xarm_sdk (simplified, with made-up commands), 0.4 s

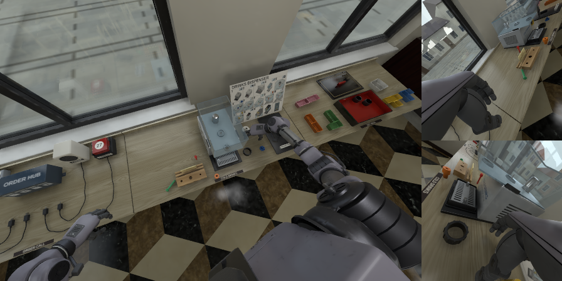R 369 -486 70, 0 0 -100, 71 70 0, 82, tips 15 -2 125, 25 95 125, 5 95 125, -11 40 66, -27 37 59. L 390 389 249, 0 0 -100, -71 71 0, 31, tips 15 -24 124, 22 -69 126, 5 -69 125, -13 -70 122, -33 -70 110. Base. Camera 208 -33 942, 32 -22 -92, -57 -82 0
right.set_servo_cartesian([368.9, -486.4, 69.9, -179.8, 0.1, 134.8])
right.set_gripper_position(724)
right.move_thumb(15.1, -1.8, 124.8)
right.move_index(24.9, 94.9, 125.4)
right.move_middle(5.0, 95.1, 125.5)
right.move_ring(-11.3, 39.8, 65.8)
right.move_little(-27.0, 37.5, 59.0)
left.set_servo_cartesian([389.5, 389.4, 248.7, -179.9, 0.1, -135.0])
left.set_gripper_position(270)
left.move_thumb(14.7, -23.6, 124.0)
left.move_index(22.5, -69.4, 125.6)
left.move_middle(5.0, -68.9, 125.3)
left.move_ring(-12.8, -69.6, 121.7)
left.move_little(-32.9, -70.0, 109.6)
base.move(0.0, 0.0, 0.0)

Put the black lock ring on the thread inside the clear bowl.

right.set_servo_cartesian([320.4, -444.5, 80.0, -180.0, 0.0, 134.7])
right.move_thumb(15.2, -1.7, 124.8)
right.move_index(25.0, 95.0, 125.4)
right.move_middle(5.0, 95.2, 125.5)
right.move_ring(-11.4, 39.8, 65.8)
right.move_little(-27.3, 37.4, 59.1)
left.set_servo_cartesian([389.4, 389.3, 248.6, -180.0, 0.1, -135.0])
left.set_gripper_position(266)
left.move_thumb(14.8, -23.6, 123.9)
left.move_index(22.4, -68.7, 125.8)
left.move_ring(-13.1, -69.6, 121.6)
left.move_little(-32.5, -69.7, 109.8)
base.move(0.0, -0.1, 0.0)
